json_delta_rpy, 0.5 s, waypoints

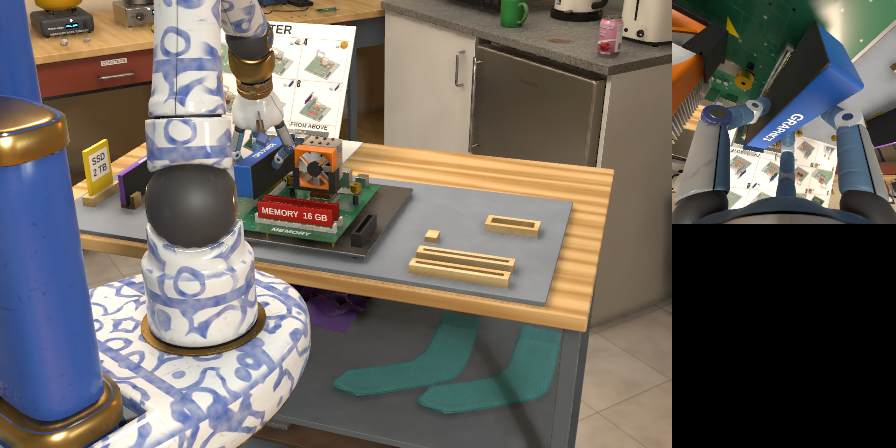R 446 292 99, 25 22 -94, -37 92 11, 42, tips 0 -25 146, 21 21 148, -25 21 148. Base. Camera -520 -761 638, 67 61 -43, 67 -74 -2

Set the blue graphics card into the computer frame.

{"arm": {"position": {"x": -0.3, "y": 1.1, "z": 0.7}, "rotation": {"roll": 1.2, "pitch": -0.7, "yaw": 0.0}, "grip": 0.19, "thumb": {"thumb_x": 0.0, "thumb_y": 21.4, "thumb_z": -10.6}, "index": {"index_x": -2.1, "index_y": -11.4, "index_z": -1.7}, "middle": {"middle_x": 4.1, "middle_y": -12.3, "middle_z": -1.4}}, "base": {"forward": -0.1, "left": 0.1, "turn_left": 0.0}}
